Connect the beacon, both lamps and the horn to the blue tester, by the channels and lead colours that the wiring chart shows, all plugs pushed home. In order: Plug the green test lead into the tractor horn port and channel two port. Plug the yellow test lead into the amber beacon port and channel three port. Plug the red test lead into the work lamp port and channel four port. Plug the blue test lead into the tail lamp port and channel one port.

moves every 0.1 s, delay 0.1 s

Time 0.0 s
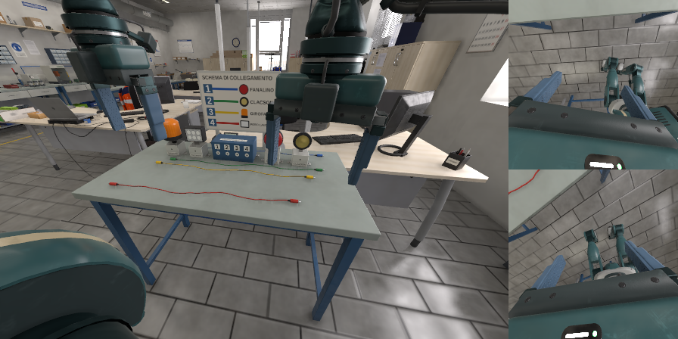C532 R524535306500600501589501455110e583493260 L450527325500600500589500455110e398492275 E527532

hold
B501501501
B504504502
B508508504
B511513507
B515517510
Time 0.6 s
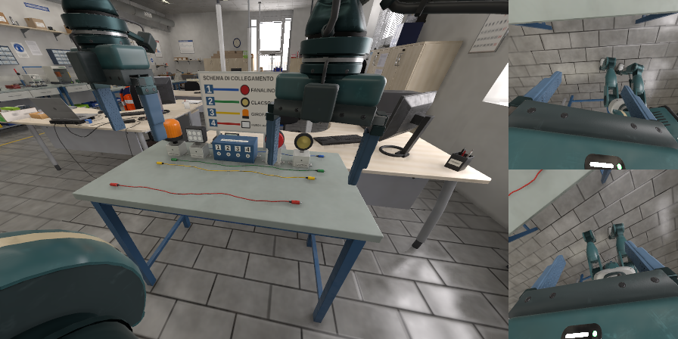C532 R524535306500600501589501455110e583493261 L450527325500600500589500455110e398492275 E527532

B519521512
B522524513
B524527515
B527530517
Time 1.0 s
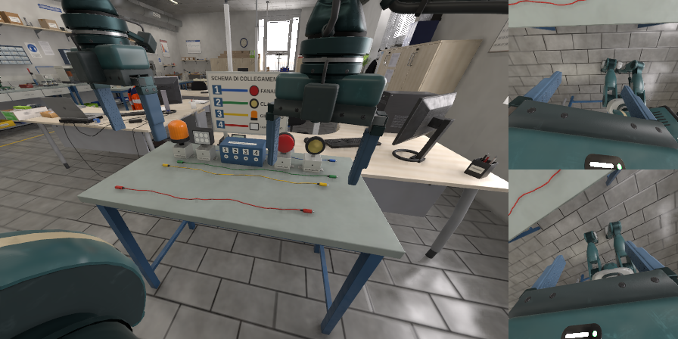C532 R524535306500600501589501455110e583493260 L450527325500600500589500455110e398492275 E527532

B529533519
B531535519
B533537520
B534538521
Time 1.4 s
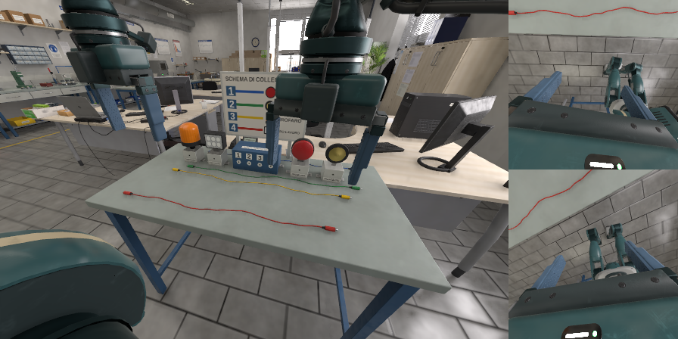C532 R524535306500600501589501455110e581493264 L450527325500600500589500455110e396492277 E527532

B534539522
B534539522
B534539521
B533538521
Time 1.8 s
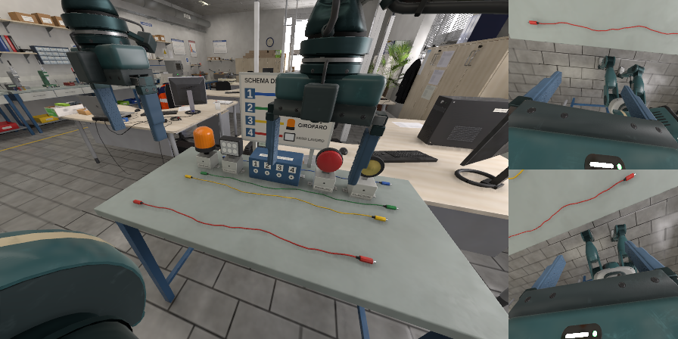C532 R524535306500600501589501455110e583493260 L450527325500600500589500455110e398492275 E527532

B532536521
B531535520
B530534518
B528531517
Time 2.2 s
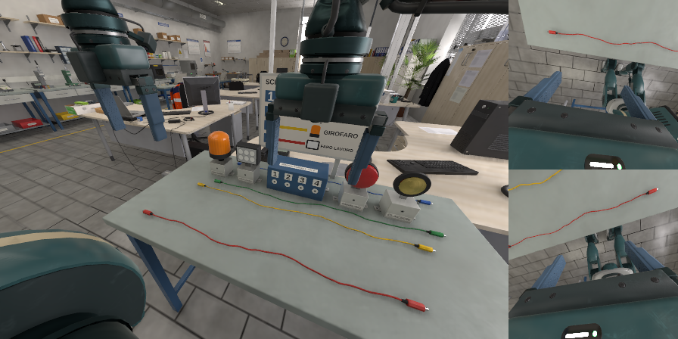C532 R524535306500600501589501455110e583493260 L450527325500600500589500455110e398492275 E527532

B525528516
B522524514
B519521512
B516517509
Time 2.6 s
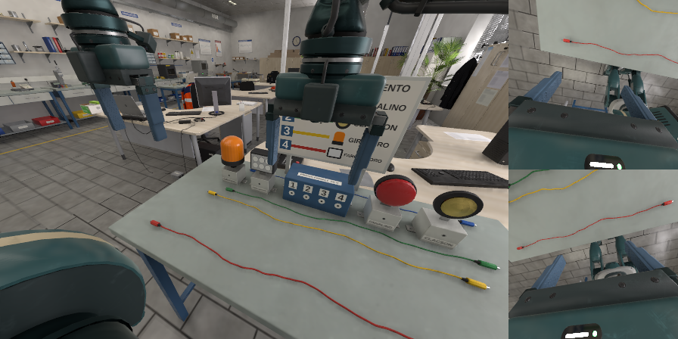C532 R524535306500600501589501455110e582493262 L450527325500600500589500455110e397492276 E527532

B512513507
B508509505
B504505503
hold
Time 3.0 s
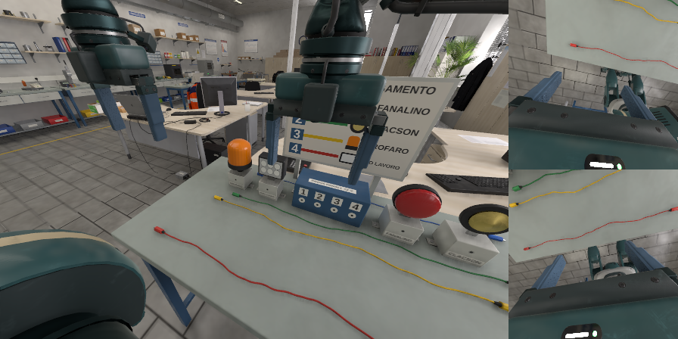C532 R524535306500600501589501455110e583493260 L450527325500600499589500455110e398492275 E527532

hold
hold
hold
hold
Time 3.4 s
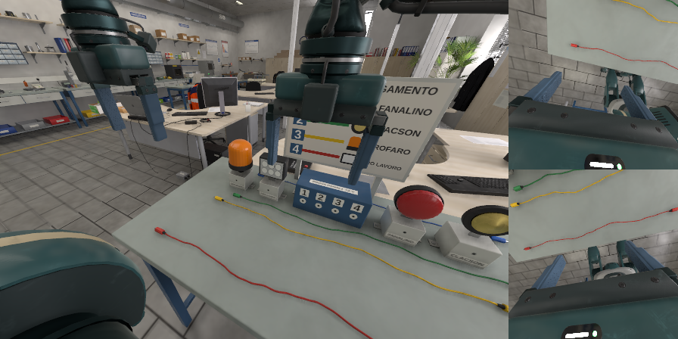C532 R524535306500600501589501455110e583493260 L450527325500600500589500455110e398492275 E527532

E493502
E471509
E440518
E415526
E409528
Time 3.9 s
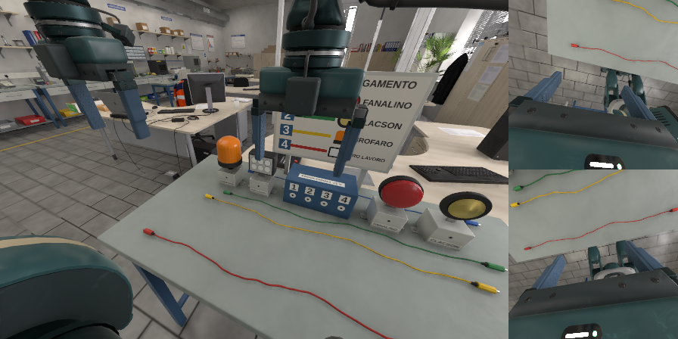C534 R512534309499600501595501469110e577492272 L436526317500600500595500468110e392491259 E518535

E425523
hold
hold
hold
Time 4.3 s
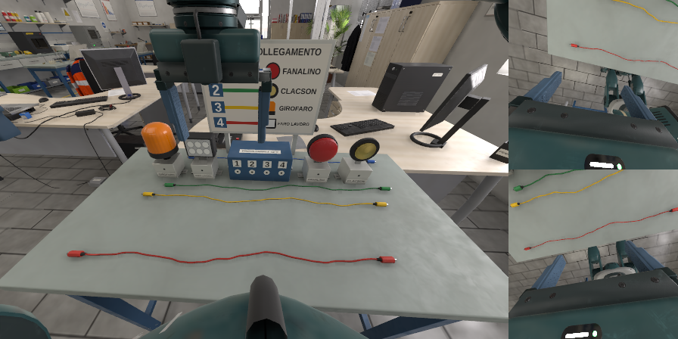C540 R488532309499600501600501498110e561490293 L413524294500600500600500498110e388489226 E501540

hold
hold
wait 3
L497501500500498500500
L492504499501495499500
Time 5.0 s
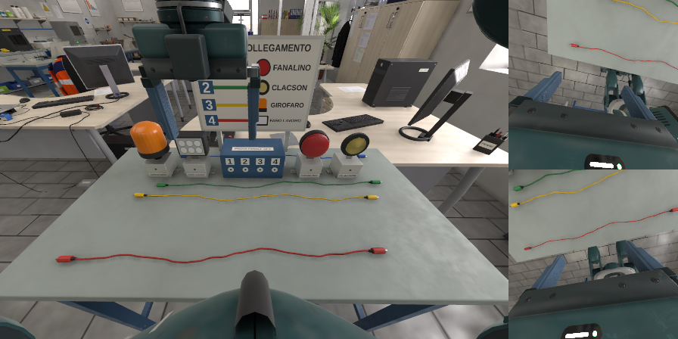C540 R487532308499600501600501500110e560490294 L411524293500600500600500500110e388489224 E500540

L486508498501491497500
L481513497501487496500e485521494
L477518497501484496500e482527494
L475524498500481495500e481532494
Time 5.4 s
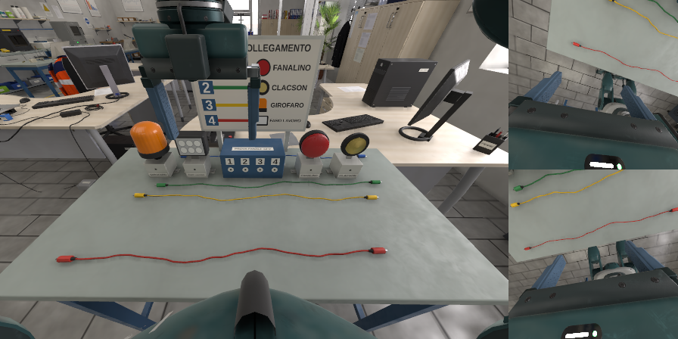C540 R487532308499600501600501500110e560490294 L405529292505600502599495515110e384494222 E500540

L477529500499480494500e480536497
L481535503498479494500e480541502
L486540507497479494500e481545507
L492543511496481495500e483546513
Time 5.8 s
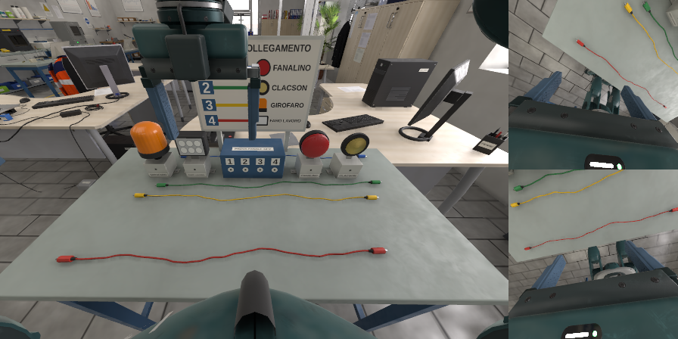C540 R487532308499600501600501500110e560490294 L396542292513599503589487545110e375510221 E500540

L500543516495482496500e486545522
L509542521495484498500e489544528
L517539524495486500500e493539534
L523533526496489502500e498532539
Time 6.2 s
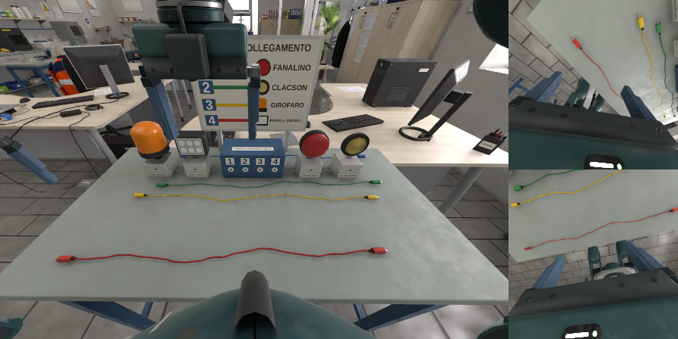C540 R487532308499600501600501500110e560490294 L397560300518598500573486567110e369530230 E500540

Re501500500 L528528528497491504500e502527542
L530521528498492506500e504519543
L531515528500493508500e507511542
L529511524501494509500e509505538
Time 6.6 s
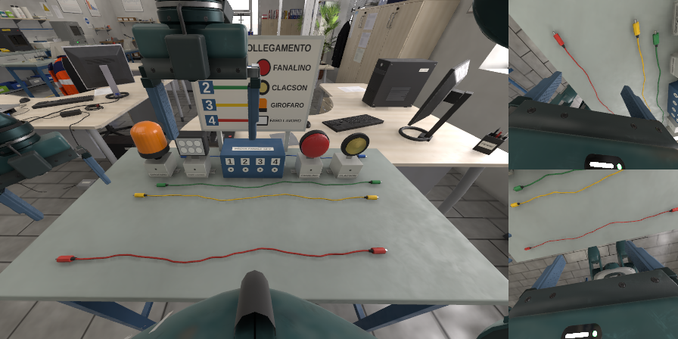C540 R487532308499600501600501500110e560490294 L410571312511599498564494576110e370542248 E500540

L526506521503495509500e511502535
L523503518504496509500e510498529
L518502514503497507500e509495523
L514500511503498506500e507495517
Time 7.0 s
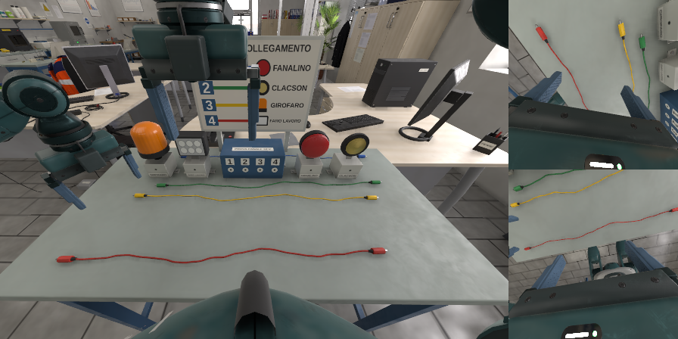C540 R486532308499600501600501500110e560490294 L420574320498600502559500581110e374543263 E500540

L509499507503499504500
L504499503
L501500501
L500500501500500500500
